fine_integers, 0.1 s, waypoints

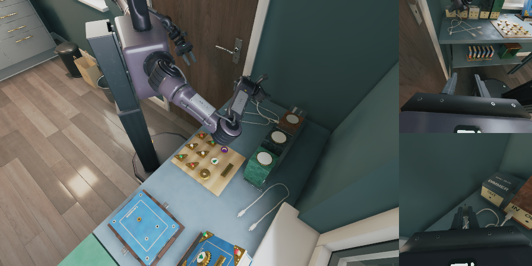R 625 -219 98, 82 -13 -57, -16 -99 0, 12. L 331 226 110, 28 -77 -57, -94 -34 0, 40. Base. Camera -18 -829 835, 21 56 -80, 94 -35 0
62476,-21911,9812,27098,-2159,14290,1161,33060,22645,10994,19599,-13774,10226,3959,0,0,0

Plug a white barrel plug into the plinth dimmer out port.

63967,-23650,9622,25209,-6109,13329,54,33048,22683,10993,19598,-13775,10226,3959,23,21,9
